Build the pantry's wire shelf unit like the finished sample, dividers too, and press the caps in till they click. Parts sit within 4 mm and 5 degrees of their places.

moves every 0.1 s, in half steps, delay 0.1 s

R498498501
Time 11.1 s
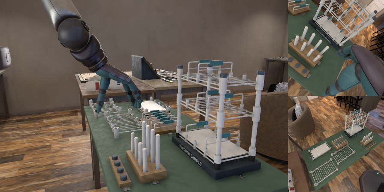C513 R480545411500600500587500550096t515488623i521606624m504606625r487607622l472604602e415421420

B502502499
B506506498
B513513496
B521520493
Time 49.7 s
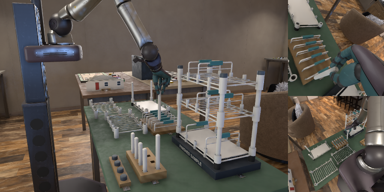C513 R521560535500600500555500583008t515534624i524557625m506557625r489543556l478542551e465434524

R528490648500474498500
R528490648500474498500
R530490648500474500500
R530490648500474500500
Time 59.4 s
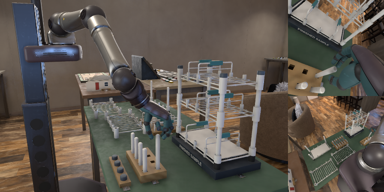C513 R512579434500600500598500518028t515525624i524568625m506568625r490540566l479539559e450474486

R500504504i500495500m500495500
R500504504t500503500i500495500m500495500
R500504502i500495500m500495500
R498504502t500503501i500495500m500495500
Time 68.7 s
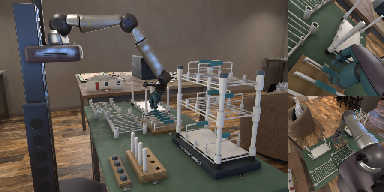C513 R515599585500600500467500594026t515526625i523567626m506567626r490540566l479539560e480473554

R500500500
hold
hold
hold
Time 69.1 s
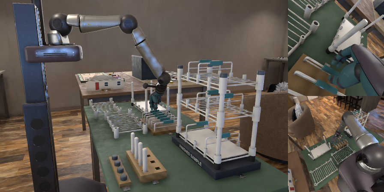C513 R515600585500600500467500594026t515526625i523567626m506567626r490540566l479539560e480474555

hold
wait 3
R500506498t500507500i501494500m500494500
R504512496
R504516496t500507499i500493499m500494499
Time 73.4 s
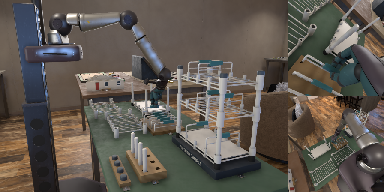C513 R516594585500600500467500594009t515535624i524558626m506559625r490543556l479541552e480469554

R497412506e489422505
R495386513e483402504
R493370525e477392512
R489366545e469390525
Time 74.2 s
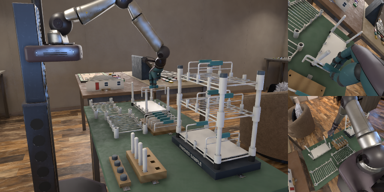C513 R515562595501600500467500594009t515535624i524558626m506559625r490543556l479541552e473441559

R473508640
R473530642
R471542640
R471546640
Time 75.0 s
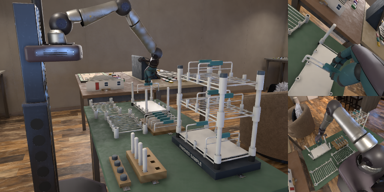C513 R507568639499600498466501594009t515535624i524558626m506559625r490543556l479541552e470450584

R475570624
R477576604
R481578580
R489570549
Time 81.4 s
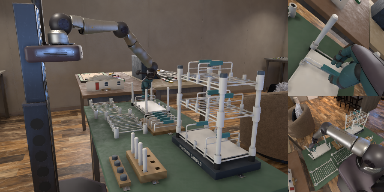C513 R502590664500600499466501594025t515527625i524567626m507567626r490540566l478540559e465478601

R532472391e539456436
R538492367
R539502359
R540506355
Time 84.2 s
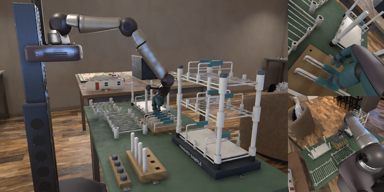C513 R519601576500600500467500594025t515527625i524567626m507567626r490540566l478540559e480478550

R498506498
R498510498t500506500i500493500m500494500
R500508498t500505500i500493500m499494500
Rt500505500i500493500m500494500
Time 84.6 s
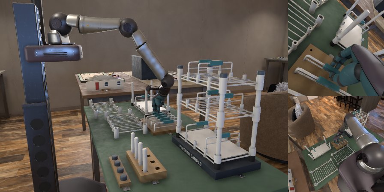C513 R519602576500600500467500594012t515533625i524560626m507561626r490540566l478540559e480479550

Rt500501499i500498499m500494499
Rt500505498i499496498m500498498
Rt501510497i499495498m499498498r500501498l501500499
R498496500t501512497r500500497l501500497
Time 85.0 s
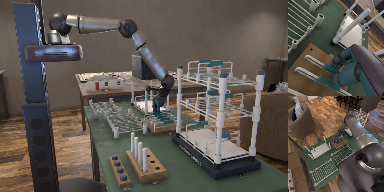C513 R519602576500600500467500594009t515533625i524557626m507557625r490540566l478540559e480480550

R498490500m500497499r500500497
R498480500i498494498r500500497l500500498
R498470498m500496498r500500497l500500498
R498462498
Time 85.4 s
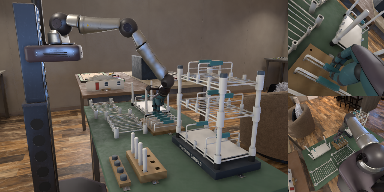C513 R519601576500600500467500594008t515535625i524558626m507558626r490540562l479540556e480479550

R498460498t501509497r500500497l501501498
R500464500
R498472500r500501497l500501498
hold
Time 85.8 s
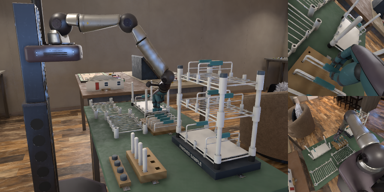C513 R520595576500600500467500594008t515535624i524557626m506558625r491540559l479541554e480473550

Ri499494498l500500498
Rr499501499l500501498
hold
hold
Ri499495498r500501499l501499501
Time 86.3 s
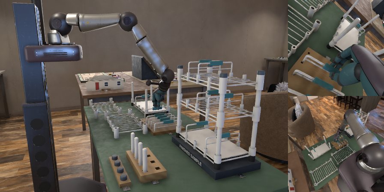C513 R519594576500600500467500594008t515535624i524557626m506558625r490541557l478542551e480472550

hold
hold
hold
Rl501499501
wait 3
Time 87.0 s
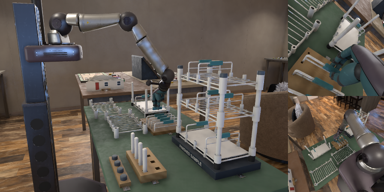C513 R519594576500600500467500594008t515535624i524557626m506558625r490542557l479540552e480472550

hold
R498482500
R498464502e499470494
R498436504
R497412510
R498388518
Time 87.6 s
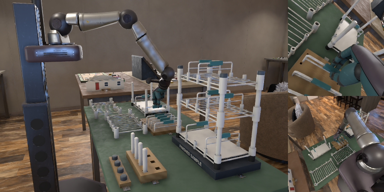C513 R519590576500600500467500594008t515535624i524557626m506558625r490542557l479540552e480467550

R496372534
R492368553498498500500e473390531
R490372573
R488390595
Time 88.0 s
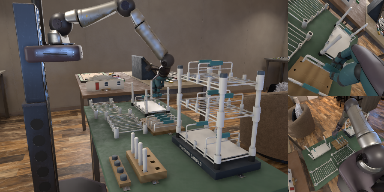C513 R519572580500600500467500594008t515535624i524557626m506558625r490542557l479540552e477451553

R488408613
R486434629
R485458639e482482573
R485490643e490508573
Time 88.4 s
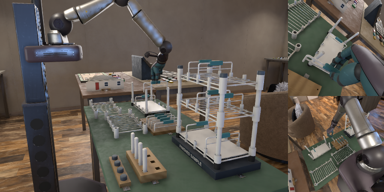C513 R518556597500600499466501594008t515535624i524557626m506558625r490542557l479540552e472439562

R487520639500500500500e498532570
R487558623498498500500e509564569
R491590604
R490616577
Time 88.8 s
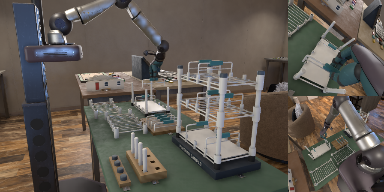C513 R516557619500600498466502594008t515535624i524557626m506558625r490542557l479540552e471442573

R492630553
R495628532
R496616516e512610515
R497592506e508588505
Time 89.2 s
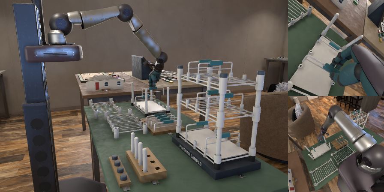C513 R515576630500600497465502594008t515535624i524557626m506558625r490542557l479540552e474459581

R498566502e508566503
R498538500e502540498
hold
R498506498
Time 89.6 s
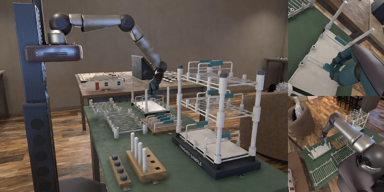C513 R515589631500600498465502594008t515535624i524557626m506558625r490542557l479540552e475471582

hold
hold
hold
hold
hold
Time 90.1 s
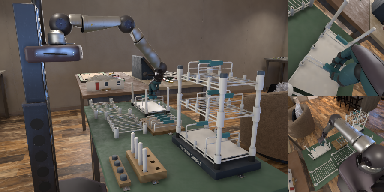C513 R515590631500600498465502594008t515535624i524557626m506558625r490542557l479540552e475472582

R500496496
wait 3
R498498498
hold
hold
R498502498t501506498i499497499m500498499
R498506498
R498512498
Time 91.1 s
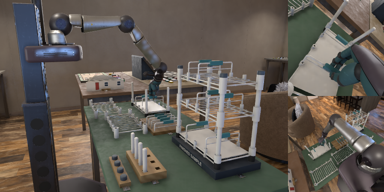C513 R515590631500600498465502594008t515535624i524558626m506558625r490542557l479540552e475472581

R498514498
R498516498
R498518498t500503499i500498499m500498499
R498518498
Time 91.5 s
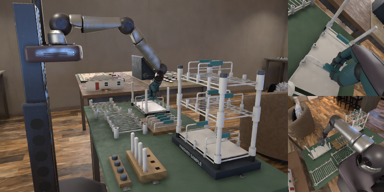C513 R515593630500600498465502594009t515535624i524558626m507558625r490542557l479540552e475474582

R498516498
R498512500
hold
R498502500t500502500i500499500m500499500
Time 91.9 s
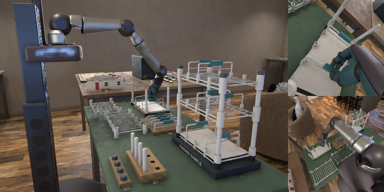C513 R515596630500600498465502594009t515534624i524558625m507558625r490542557l479540552e475477582

R498500498
hold
hold
Rt500499500i500501500m500501500
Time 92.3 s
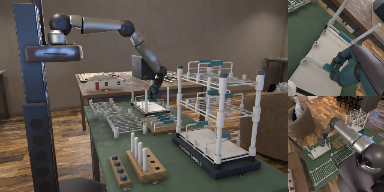C513 R515596631500600498465502594010t515533625i524558626m507558626r490542557l479540552e475478582

Rt501499500
hold
Ri500501500m500501500
Rt500499500
hold
Ri500501500m500501500
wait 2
Rt500495500i500506500m499506500r500498509l500499504
hold
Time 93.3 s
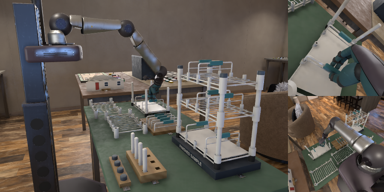C513 R515596631500600498465502594015t515531625i524561626m507561626r490542557l479540553e475478582

hold
Rl500500502
Rr500500501
Rl500500502
hold
Rl500500502
hold
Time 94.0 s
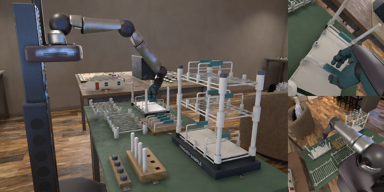C513 R515596631500600498465502594025t515527625i524566626m506567626r490540566l478539559e475478582

hold
Rt500495500i500506500m500506500
hold
hold
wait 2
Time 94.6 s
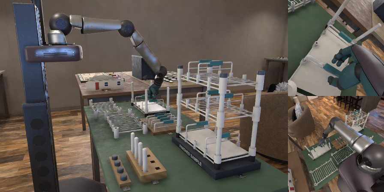C513 R515596631500600498465502594036t515522625i524572626m506572626r490540566l478539560e475478582

hold
R500496498
R500494498
R500484498
R498472498
R497456488500502500500
R497442468500506500500
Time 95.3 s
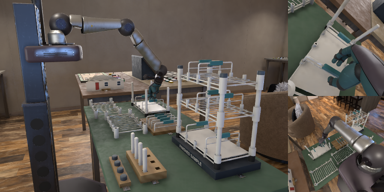C513 R515594631500600498465502594036t515522625i524572626m506572626r490540566l478539560e475476582

R499444434500514500500e511424453
R501456398500520500500e516428427
R500476369500524500500
R500488353500528500500
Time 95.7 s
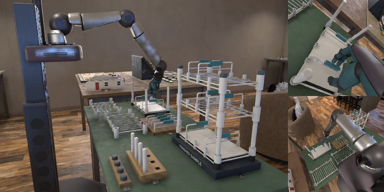C513 R515586620500600498473502596036t515522625i524572626m506572626r490540566l478539560e476465576

R500496349500530500500
R500498347500532500500e507470394
R500498347500534500500e504476390
R498498347500536500500e498478387
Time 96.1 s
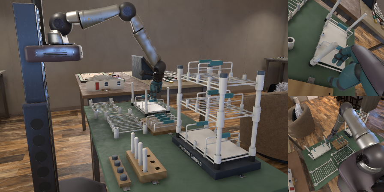C513 R515585597500600498489502599036t515522625i524572626m506572626r490540566l478539560e478458561

R498498349502536500500e493484393
R492500348502538500500e487486392
R488500348500538500500e483488394
R484498349500540500500e477486395
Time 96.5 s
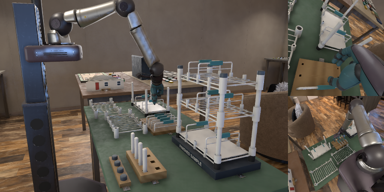C513 R515585573500600499509501600036t515522625i524572626m506572626r490540566l478539560e477455543

R480498351500540500500e471488394
R474498352500540500500
R468500352500540500500
R461498353500540500500
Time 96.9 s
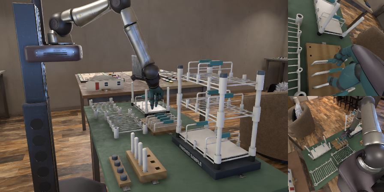C513 R512585549500600499531501595036t515522625i524572626m506572626r490540566l478539560e473453526

R457498355500542500500e450492400
R451498358500542500500
R445500359500542500500
R440500363500540500500
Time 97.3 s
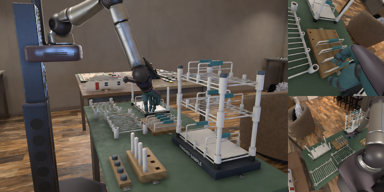C513 R506585526499600499551501586036t515522625i524572626m506572626r490540566l478539560e466451510

R436500364500540500500
R432498366500540498500e432496420
R426498367500538498500e428498422
R424498369500538498500e427498428
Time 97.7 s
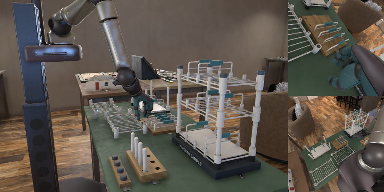C513 R496585505500600500569500572036t515522625i524572626m506572626r490540566l478539560e456450497

R421500371500536500500e430502436
R421502371500536500500e432504442
R421508373500534500500e435512447
R421518373500534500500e439524449
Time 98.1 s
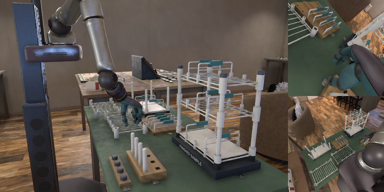C513 R484585484500600500582500557036t515522625i524572626m506572626r490540566l478539560e445450486

R424538381500532500500e443546450
R431562392498530500500
R445582414498526500500
R462594440498522500500
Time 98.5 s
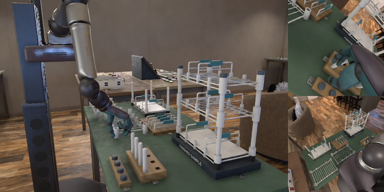C513 R473592465500600500591500542036t515522625i524572626m506572626r490540566l478539560e436456478

R479590468500518500500
R490576485
R494554495
R498530500
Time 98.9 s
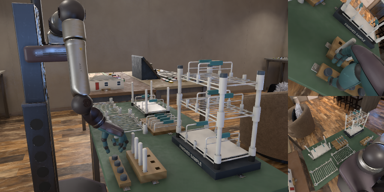C513 R469606459500600501594500533036t515522625i524572626m506572626r490540566l478539560e432470474

hold
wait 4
R500498504
hold
hold
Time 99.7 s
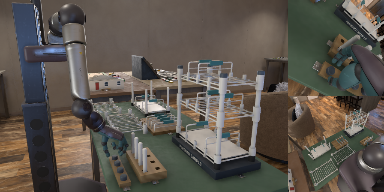C513 R469608459500600500594500533036t515522625i524572626m506572626r490540566l478539560e432474474

hold
R500506504t500507500i500493500m500494500
R500514504
R500518504t500507500i500493500m500494500e494520497
R500516502t500506500i500493500m500494500
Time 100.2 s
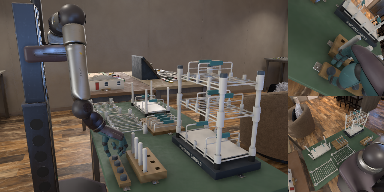C513 R469609459500600500594500533026t515527625i524567626m506568626r490540566l478539560e432475474

Rt500505500i500493500m500494500
R500506502t500499499i499493499m500494499
Rt500505499i499497499m500498499
Rt501511497i499497498m500498498r500501498l501501498
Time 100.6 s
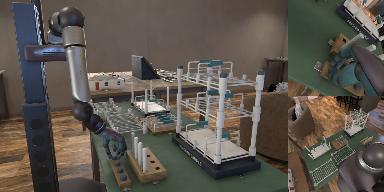C513 R469611459500600500594500533018t515529625i524561626m506562626r490540566l478539560e432477474

Rt502517496i499496498m500497498r500500497
R498498502t501515496i499495498r500500497l501500497
R498486502t501513496i499494498r500500497l500500498
R497470506m500495498r500500497l500500498
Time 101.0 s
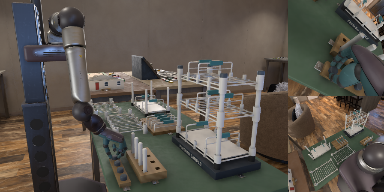C513 R469611459500600500594500533017t515531625i524561626m506563625r490540563l479540557e432477474

R497452524498496500500r500500497l500500498
R494440552500490500500
R490444589500484500500r500500497l500501498e494430501
R487452619500480500500e494434503
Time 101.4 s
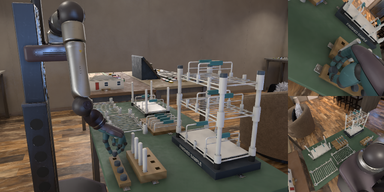C513 R469605462500600500594500535017t515531624i524561625m506563625r490540560l479540555e432470474

R483462639500476500500r500501498l500501498e492446503
R482466647500474500500e497456506
R482470649500472500500e494462503
R484470649502472500500r499501499l500501498e496472504
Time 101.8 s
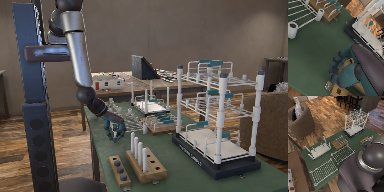C513 R467599482500600499589500545017t515531624i524561625m506563625r491541558l478541552e431461474

R484470649502472500500
R484472647502472500500
R485482637500476500500r500501499
R485494619500480500500e498522496
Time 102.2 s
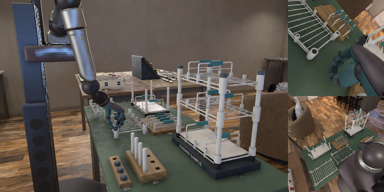C513 R465594505500600500581500558017t515531624i524561625m506563625r490542557l478542551e430457475

R489512587
R492524553500492500500
R495522526
R499514512
